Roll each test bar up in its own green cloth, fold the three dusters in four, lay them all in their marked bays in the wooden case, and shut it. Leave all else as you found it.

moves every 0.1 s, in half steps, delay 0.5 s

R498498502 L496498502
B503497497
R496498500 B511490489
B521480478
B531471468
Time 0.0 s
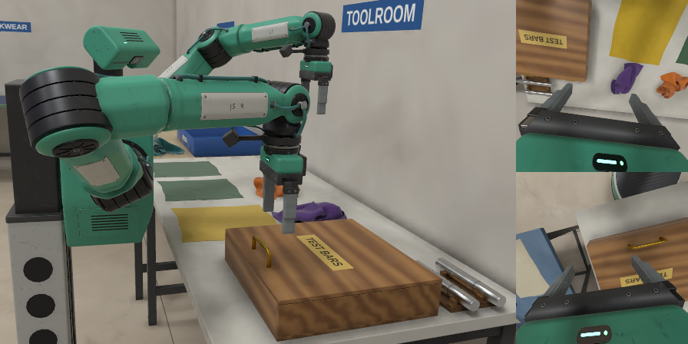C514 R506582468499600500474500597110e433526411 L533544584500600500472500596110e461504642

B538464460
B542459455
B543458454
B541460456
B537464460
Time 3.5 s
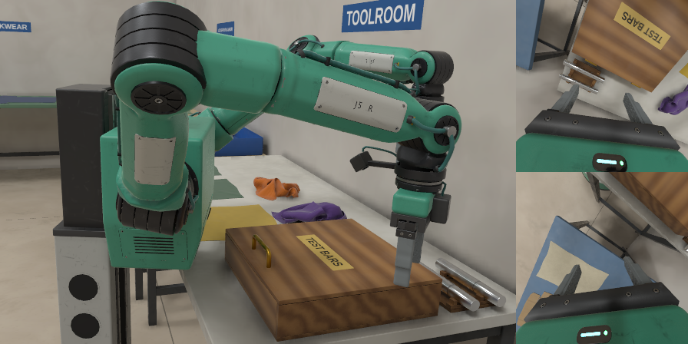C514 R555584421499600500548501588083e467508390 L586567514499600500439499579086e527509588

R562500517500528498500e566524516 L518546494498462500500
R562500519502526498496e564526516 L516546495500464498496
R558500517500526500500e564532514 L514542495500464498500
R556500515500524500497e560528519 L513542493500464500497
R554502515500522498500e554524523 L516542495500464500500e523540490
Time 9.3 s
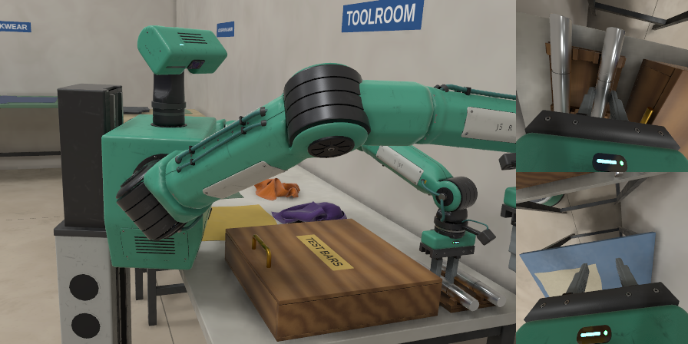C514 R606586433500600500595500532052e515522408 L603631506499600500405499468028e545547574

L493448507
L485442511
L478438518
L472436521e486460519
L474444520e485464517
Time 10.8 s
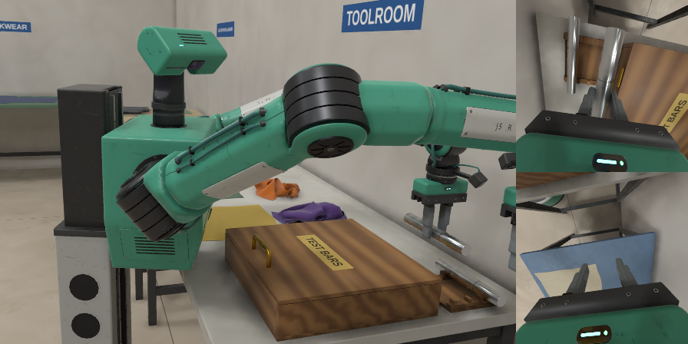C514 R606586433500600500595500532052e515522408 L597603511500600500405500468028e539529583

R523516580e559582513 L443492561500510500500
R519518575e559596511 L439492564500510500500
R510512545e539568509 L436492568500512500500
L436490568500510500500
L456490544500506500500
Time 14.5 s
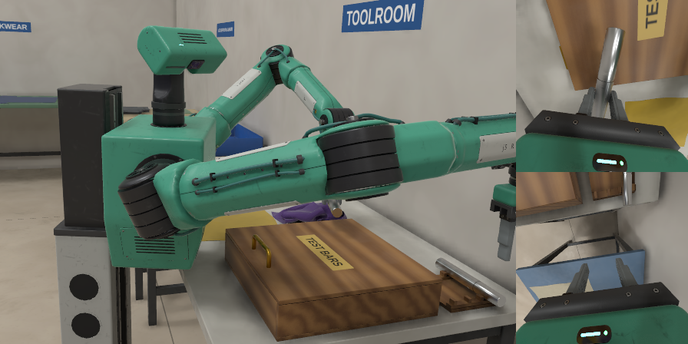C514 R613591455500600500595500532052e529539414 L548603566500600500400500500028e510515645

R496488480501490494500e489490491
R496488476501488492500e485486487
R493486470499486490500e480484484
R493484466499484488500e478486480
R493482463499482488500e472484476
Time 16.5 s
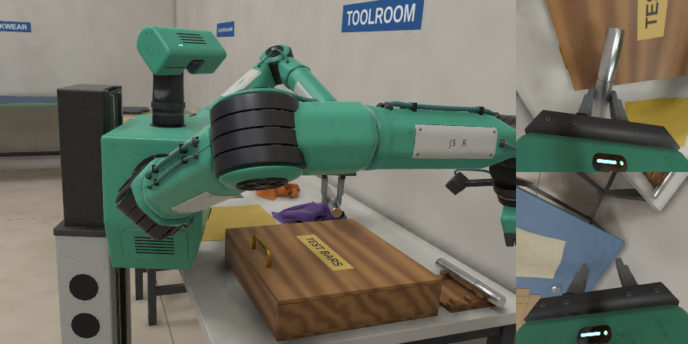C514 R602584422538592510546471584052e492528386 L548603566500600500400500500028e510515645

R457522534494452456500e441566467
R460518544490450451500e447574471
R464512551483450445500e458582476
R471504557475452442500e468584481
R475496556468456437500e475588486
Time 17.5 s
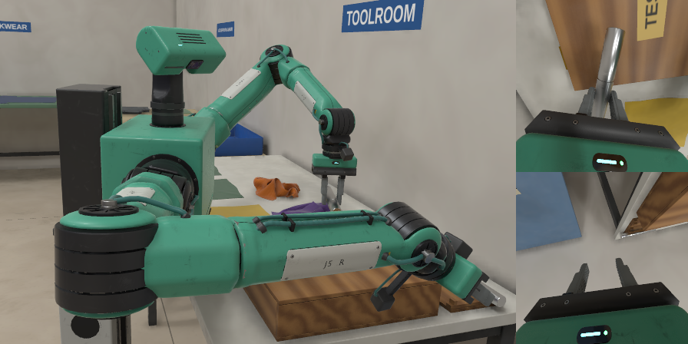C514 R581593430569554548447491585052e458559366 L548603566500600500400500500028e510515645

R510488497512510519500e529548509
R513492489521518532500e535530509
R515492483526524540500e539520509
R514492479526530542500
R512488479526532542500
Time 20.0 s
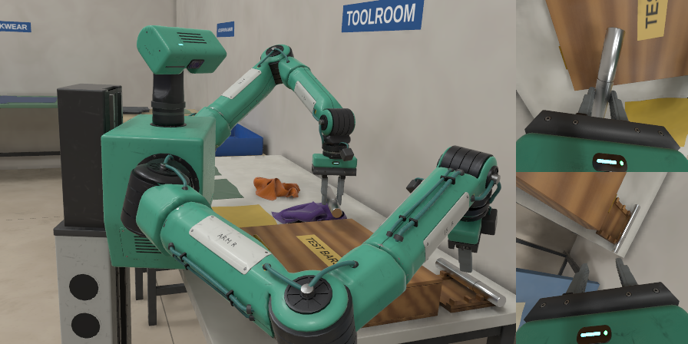C514 R597596469528586542545449574052e515583390 L548604566500600500400500500028e510515645

R498490524485524517500e530448545
R498488520485524515500e526452544
R499486516485522511500e519452538
R497486510485520509500e515456535
R499486506485520507500e513458535
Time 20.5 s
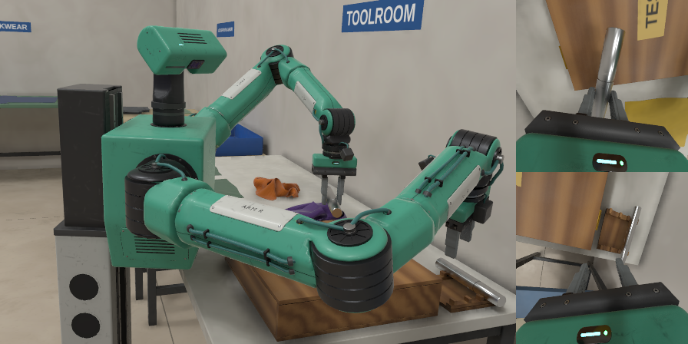C514 R597597482511595530571472564052e528569402 L548603566500600500400500500028e510515645

R498484504486520505500e511464531
R498484504488518503500e508470527
R498486502490516503500e506474524
R500488500492512503500e506478522
R500488498492510501500e506482520
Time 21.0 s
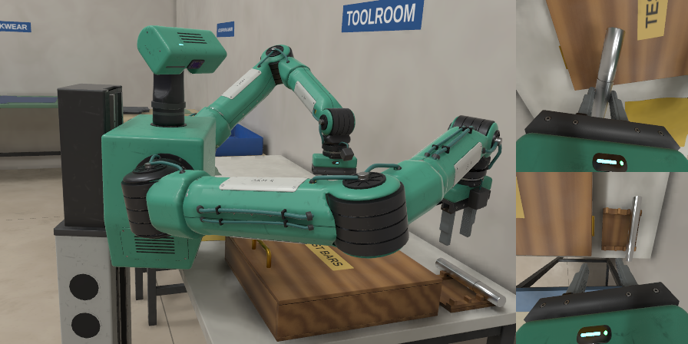C514 R598595487503599514586490550052e533556412 L548603566500600500400500500028e510515645

R498492498494508501500e503488514
R496494500496506500500
hold
hold
R498498498
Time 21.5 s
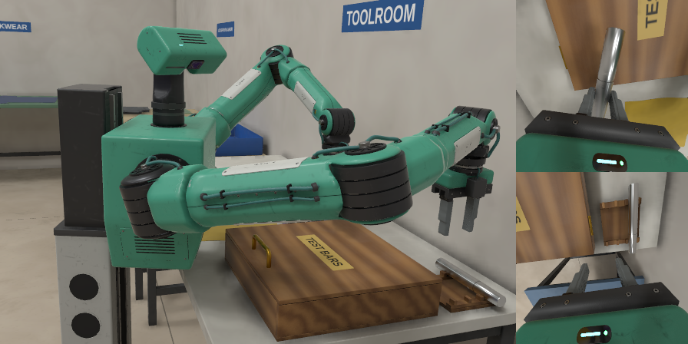C514 R598592488500600503593499536052e535547418 L548603566500600500400500500028e510515645

hold
hold
R500500496
hold
hold
hold
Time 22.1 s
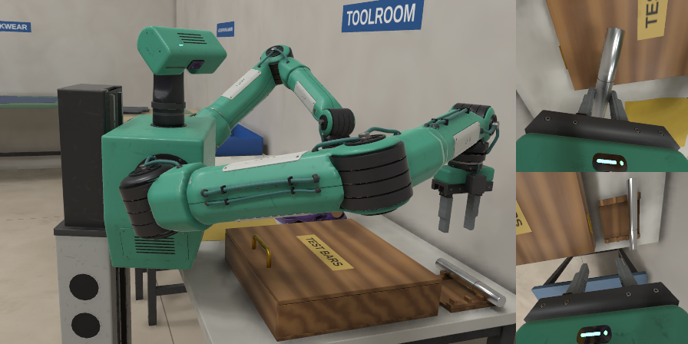C514 R598591488500600500595500532052e535545420 L548603566500600500400500500028e510515645

R507510509
R518522522
R527532534
R532536539
R534542543
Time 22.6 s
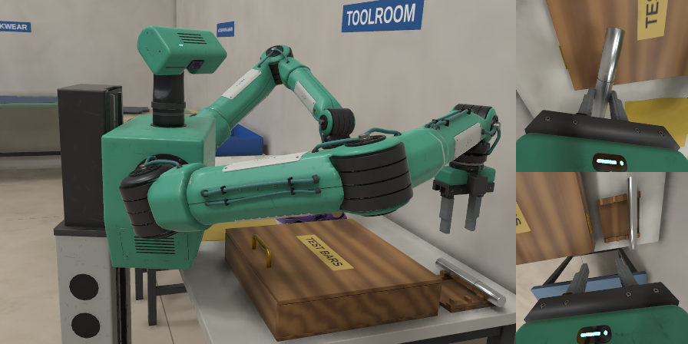C514 R599591488500600500595500532052e535545420 L548603566500600500400500500028e510515645

R536542545
R536544545e526522562
R536542543
R534540541
R529536536
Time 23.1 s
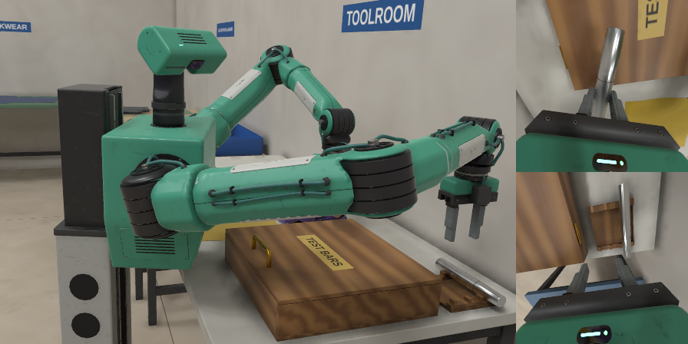C514 R605599495500600500595501532052e539549427 L548604566500600500400500500028e510515645

R523528528
R516520521
R507510511
hold
hold
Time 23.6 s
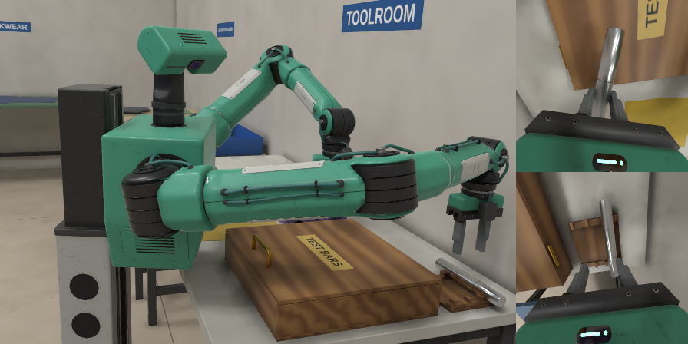C514 R615611507499600500595501532052e546555443 L548603566500600500400500500028e510515645

hold
hold
R498508498
R498522498
R498532498
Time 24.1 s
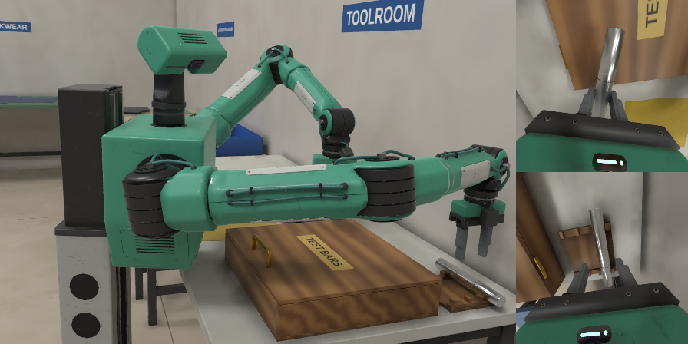C514 R619615511500600500595500532052e548558450 L548603566500600500400500500028e510515645

R498536498
R496540498
R496540496500502500500e500520502
R498538498e501518506
R498534498e501520506
R498524498e501516506
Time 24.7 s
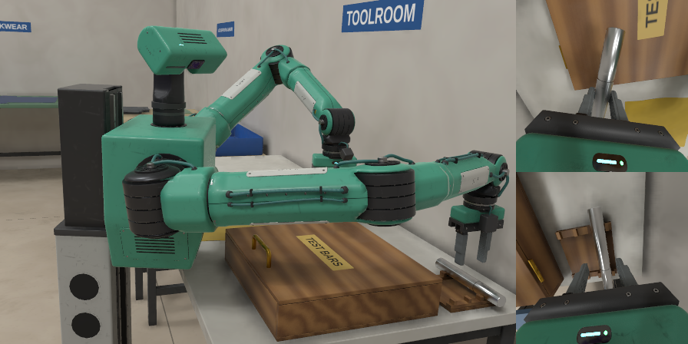C514 R619619511500600500595500532052e548561450 L548603566500600500400500500028e510515645

R498514498
hold
hold
R498498498502500500460
R498498498502500500460
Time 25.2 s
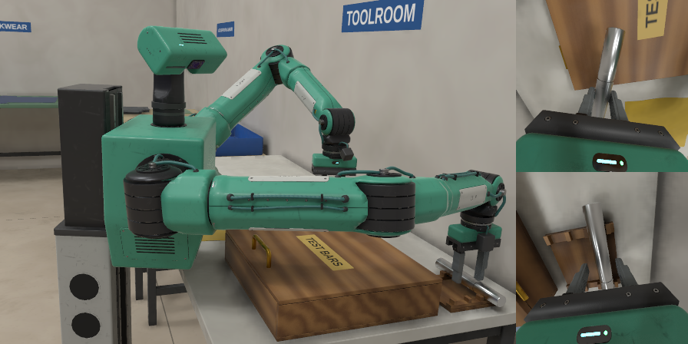C514 R619630511500600500595500532052e548566450 L548603566500600500400500500028e510515645

R496498498500500500460
R496498498500500500472
hold
hold
hold
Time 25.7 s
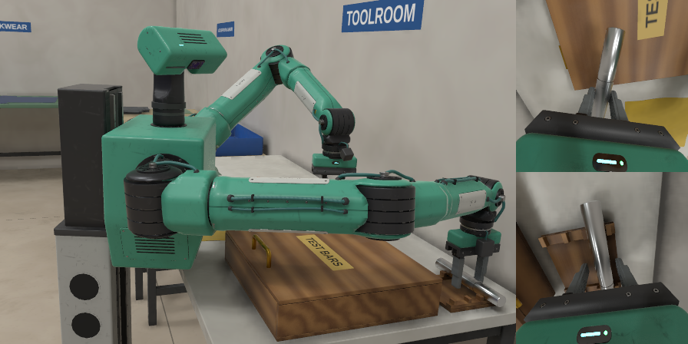C514 R619632511500600500595500532046e549567450 L548603566500600500400500500028e510515645

R496486498
R494474499
R496458498500500498500
R494446499
R494438499
R494442499
R494446499
R490450499
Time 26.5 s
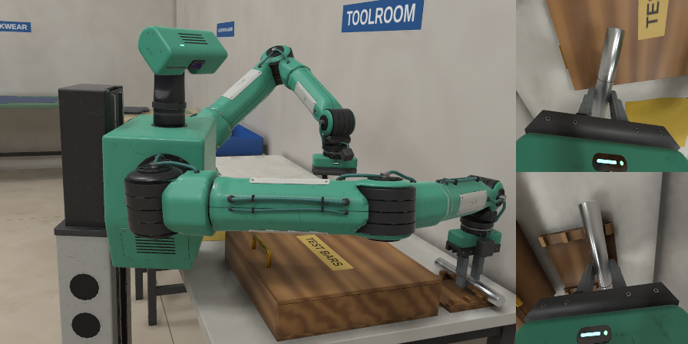C514 R619631511499600500595501531028e548566449 L548604566500600500400500500028e510515645

R484450495e496476496
R475450490e493474485
R464450483e489474471
R454454478e486480459
R448460477e484482455
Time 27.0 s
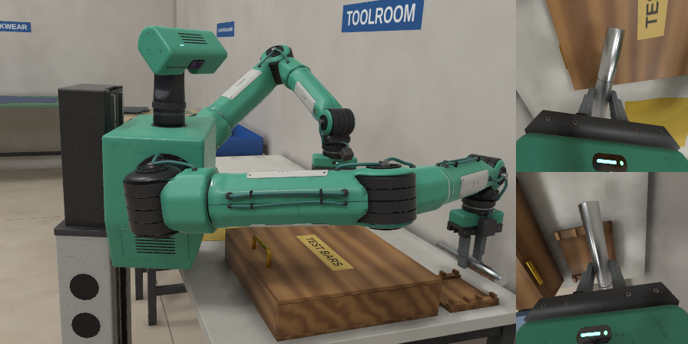C514 R618619511500600500595500531028e548560448 L548603566500600500400500500028e510515645

R444468477e482482453
R440478475500502500500e482488451
R435486472500504500500e479496446
R427488468500506500500e475494442
R421488467500510502500e471492440
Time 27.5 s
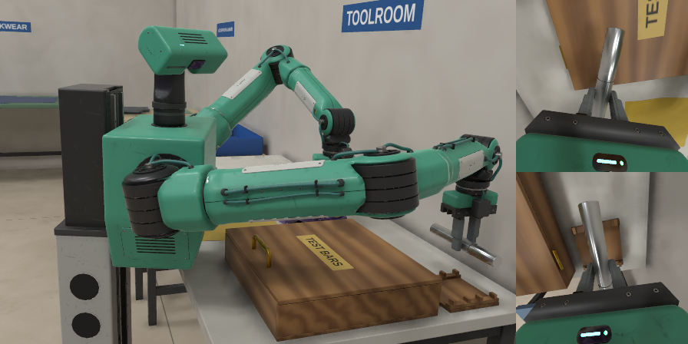C514 R611608508500600500595500531028e545554440 L548603566500600500400500500028e510515645

R414490463500512502500e466494437
R410490462502514500500e464496437
R408490462502516500500e460494437
R408492462500518502500e461496443
R410492464500518502500e461498449
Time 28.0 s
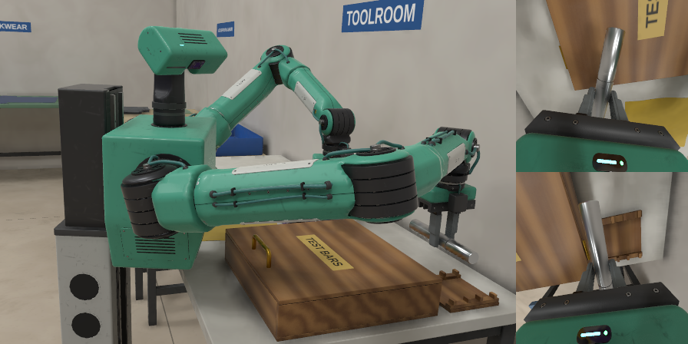C514 R595604501501600500596499529028e539550425 L548604566500600500400500500028e510515645

R417492465500516500500e459498449
R425492469500514500500e464502457
R431492472500512500500e467500463
R444492479500510500500e474498474
R458494484500508502500e480500480
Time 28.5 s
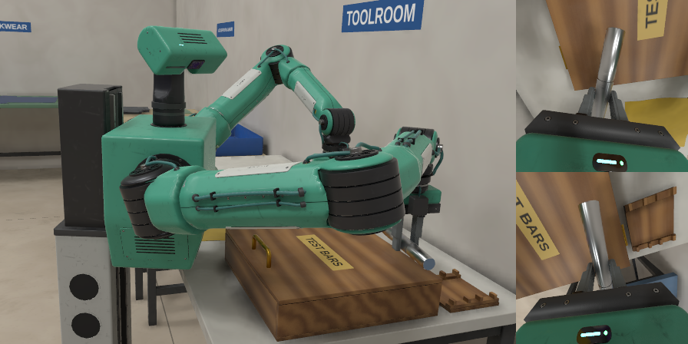C514 R572603491500600500599500515028e528548408 L548603566500600500400500500028e510515645

R475494492500506502500e489500489
hold
hold
R498492500
hold
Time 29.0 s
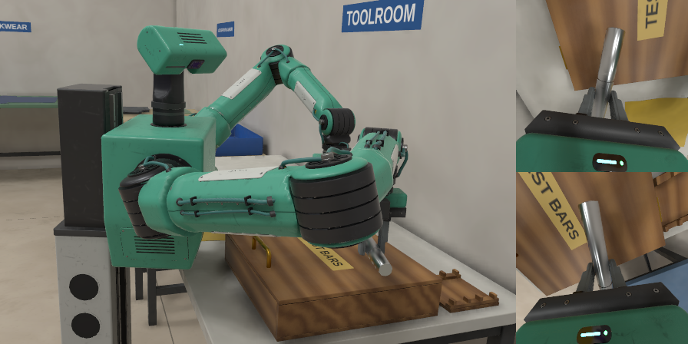C514 R553603483501600500600499503028e518548396 L548603566500600500400500500028e510515645

B499502500
B496506501
B494511503
B491516504
B488521505
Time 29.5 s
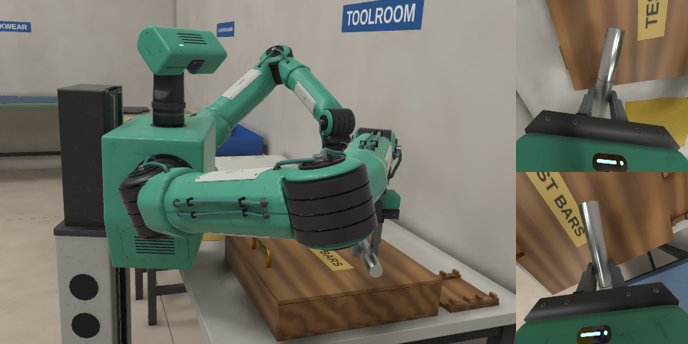C514 R551603481500600500600500500028e517548395 L548603566500600500400500500028e510515645

B486525506
B484529507
B481533507
B478537508
B476541510
